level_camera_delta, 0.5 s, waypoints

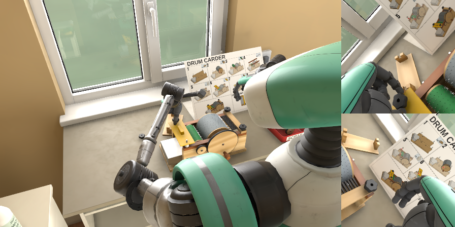R 284 642 949, 0 100 -1, -70 1 72, 36, tips 15 22 125, 24 72 125, 6 73 125, -10 40 66, -21 39 60. L -11 663 861, -2 100 -1, 6 -1 -100, 11, tips 9 -28 124, 20 -64 125, 7 -44 69, -10 -42 62, -21 -40 56. Base. Camera 1655, -3 59 80, 100 5 0

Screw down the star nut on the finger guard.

R500500500500500500501t500500500i500500500m501500500r500500500l500500500 L500500500500500500501t494501500i506498500m500500499r500500500l500500500 B500500500
